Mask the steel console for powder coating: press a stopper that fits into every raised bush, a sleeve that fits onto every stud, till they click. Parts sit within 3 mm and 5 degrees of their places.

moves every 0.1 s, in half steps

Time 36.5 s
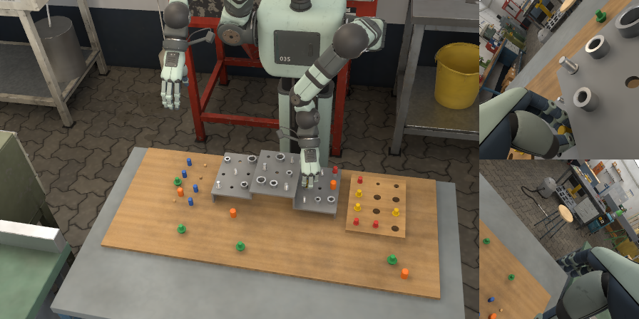C545 R447712524500600499477499403080t513490603i518589604m503590605r489590602e491655604 L530797516499600499496501600005t512473605i520457605m505454604r491465549e559690541

hold
hold
L503514505t501493499m500501500
L503504505t500498500m501500500
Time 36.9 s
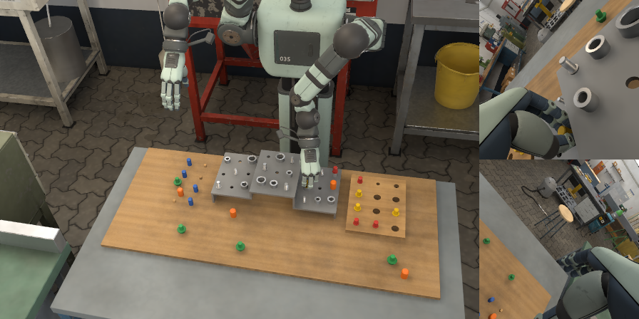C545 R447712524500600500477500403080t513490603i518589604m503590605r489590602e491655603 L530797516499600500496500600005t512473605i520457605m505454605r491465549e560690541

L503500505t500501500i500500499m500500499
Li500499500m500499500
Lt500501500
L503494505t500501500i500498500m500499500
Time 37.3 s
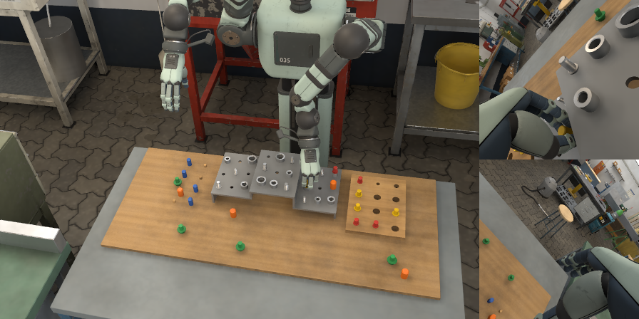C545 R447712523500600500477500403080t513490603i518589604m503590605r489590602e491655604 L530797516500600501496499600008t512475605i520456604m505453604r491465549e560689541

L503478505t500503500i500496500m500497500
L507462500t500506500i500490500m500491500r500501502
L532456487500506500500i500486500m500489500r500501504
L558460473500514500500t500503500m500492501r500501505e596470494
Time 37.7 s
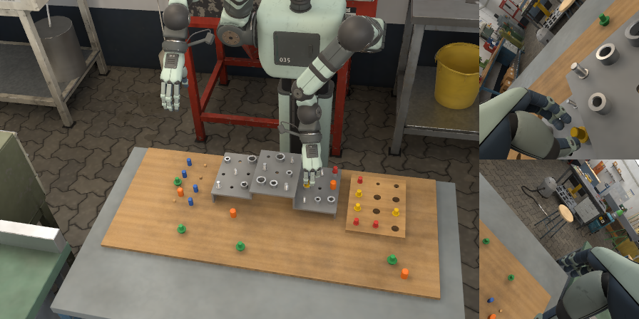C545 R446712523500600500477500403080t513490603i518589604m503590605r489590602e492655604 L533791515500600501498499600021t512480605i520447605m505445605r492466551e565684543

L582474461500518500500t501500500i500495501r500500504
L593490453501518502500r500500503
L595508452501520502500
L593522453500520500500i500501500m500501500
